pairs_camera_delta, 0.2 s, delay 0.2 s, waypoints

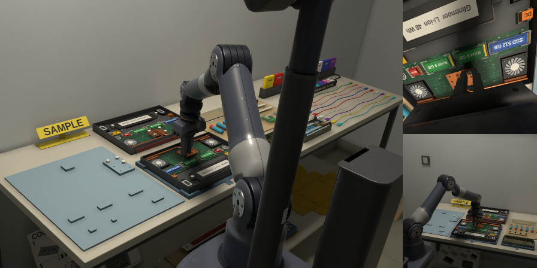R -53 59 1605, -11 89 44, -69 25 -68, 14. Base. Camera 809, 10 -89 -44

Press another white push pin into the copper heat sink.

position x=+2 y=-15 z=-7 rotation rx=+0.1 ry=+0.3 rz=-0.2 | base forward=+0 left=+0 turn_left=+0.0
